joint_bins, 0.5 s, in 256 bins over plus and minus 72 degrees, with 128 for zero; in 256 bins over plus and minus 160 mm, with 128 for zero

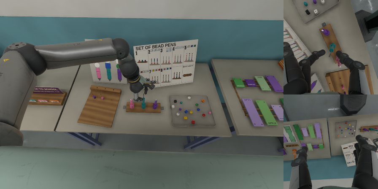R joints 2 141 -2 102 -77 50 16, 392 -502 536, 0 0 -100, 0 100 0, 126, tips 0 -75 145, 23 74 147, 0 74 147, -23 74 147. L joints 78 26 -92 100 -69 -6 132, 479 6 165, -3 -28 -96, -87 48 -11, 28, tips 0 23 145, 23 -102 130, 0 -23 147, -23 -102 130. Torso joints 851. Base. Head 2 59. Camera 123 1 762, 52 2 -86, 4 -100 0

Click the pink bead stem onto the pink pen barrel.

128 128 128 128 128 128 128 255 128 128 128 128 128 128 128 128 128 128 128 128 143 133 112 107 128 162 64 57 128 128 128 128 127 127 128 128 128 128 128 128 127 128 128 128 128 128
